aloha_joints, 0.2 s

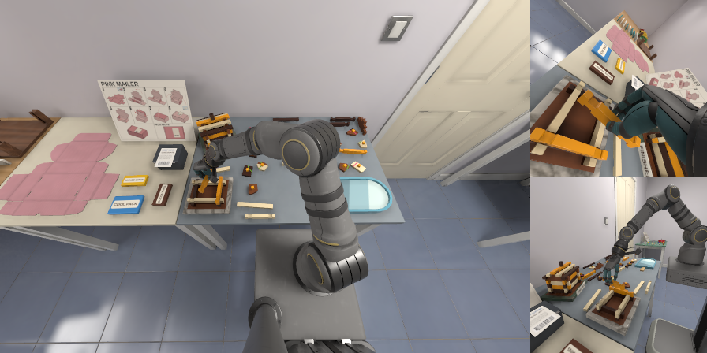R joints -20 38 29 99 9 16 -43, 388 398 133, 1 0 -100, 28 96 0, 10, tips 13 27 104, 18 49 106, 4 50 105. Torso joints 587. Base. Head 0 58. Camera 8 160 744, 53 0 -85, 0 -100 0
[-0.345, 0.655, 0.514, 1.721, 0.160, 0.284, -0.755, 0.12, 0.013, 0.027, 0.104, 0.018, 0.049, 0.106, 0.004, 0.050, 0.105, 0.587, 0.000, 0.000, 0.000, 0.000, 1.014]

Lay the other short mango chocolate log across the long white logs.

[-0.419, 0.794, 0.557, 1.524, 0.100, 0.400, -0.837, 0.00, 0.013, 0.037, 0.102, 0.018, 0.044, 0.104, 0.004, 0.048, 0.105, 0.587, 0.000, 0.000, 0.000, 0.000, 1.013]
